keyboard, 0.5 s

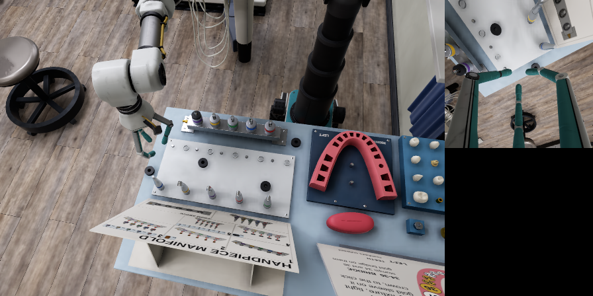R -255 774 410, 1 100 0, -95 1 -32, 37, tips 0 -25 199, 22 12 199, -22 12 199. Base. Camera 868, -7 89 45, 100 8 0

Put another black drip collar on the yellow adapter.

> a28 f55 s28 q10
